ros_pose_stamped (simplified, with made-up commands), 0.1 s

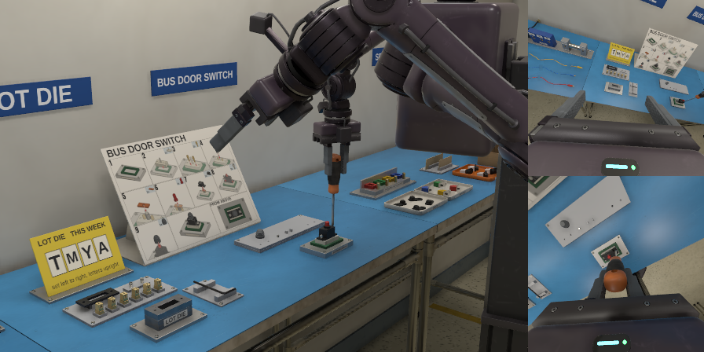R 351 -180 1105, 0 0 -100, -63 -78 0, 31. L 255 464 1328, 73 -23 -64, -16 -97 16, 110. Base. Camera -199 1287 1510, 44 -86 -26, -89 -46 0
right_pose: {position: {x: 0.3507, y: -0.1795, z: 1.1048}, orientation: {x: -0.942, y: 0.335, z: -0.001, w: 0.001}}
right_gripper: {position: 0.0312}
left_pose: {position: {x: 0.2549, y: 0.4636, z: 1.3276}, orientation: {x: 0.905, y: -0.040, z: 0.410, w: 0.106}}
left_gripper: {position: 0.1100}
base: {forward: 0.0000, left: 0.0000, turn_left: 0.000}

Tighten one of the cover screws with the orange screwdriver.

right_pose: {position: {x: 0.3528, y: -0.1779, z: 1.1034}, orientation: {x: -0.828, y: 0.560, z: -0.004, w: -0.003}}
right_gripper: {position: 0.0217}
left_pose: {position: {x: 0.2551, y: 0.4630, z: 1.3278}, orientation: {x: 0.905, y: -0.040, z: 0.410, w: 0.106}}
base: {forward: -0.0001, left: -0.0001, turn_left: 0.000}
